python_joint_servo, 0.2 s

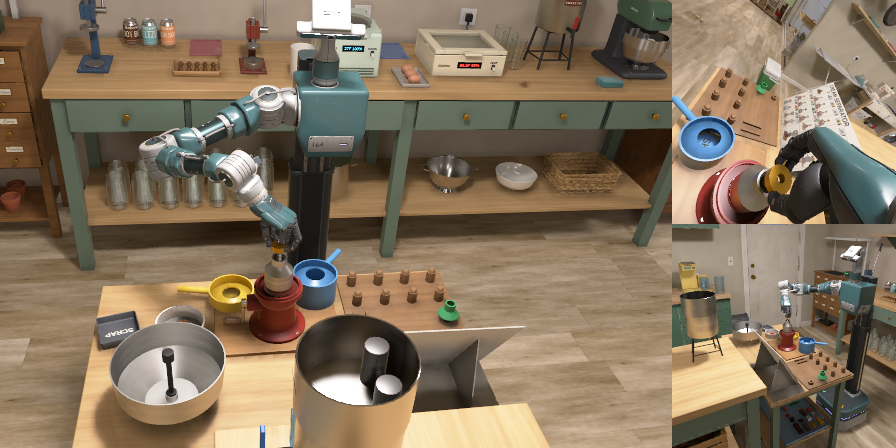R joints 68 60 -54 105 100 -75 -30, 508 -171 275, 1 0 -100, 34 94 0, 30, tips 15 21 124, 25 66 125, 6 67 125, -10 40 60, -21 40 54. Torso joints 695. Base. Camera 1783 -324 1209, -81 18 -56, 17 98 8
arm.servo_j([1.179, 1.047, -0.950, 1.824, 1.753, -1.312, -0.518])
arm.gripper.move(0.030)
arm.move_thumb(0.015, 0.021, 0.124)
arm.move_index(0.025, 0.066, 0.125)
arm.move_middle(0.006, 0.067, 0.125)
arm.move_ring(-0.010, 0.040, 0.060)
arm.move_little(-0.021, 0.040, 0.054)
torso.move(0.695)
base.move(0.000, 0.000, 0.000)

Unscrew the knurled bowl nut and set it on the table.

arm.servo_j([1.185, 1.043, -0.948, 1.822, 1.755, -1.318, -0.515])
arm.gripper.move(0.016)
arm.move_thumb(0.016, 0.032, 0.122)
arm.move_index(0.023, 0.059, 0.124)
arm.move_middle(0.006, 0.062, 0.124)
arm.move_ring(-0.010, 0.041, 0.057)
arm.move_little(-0.021, 0.040, 0.052)
base.move(0.000, 0.000, 0.001)
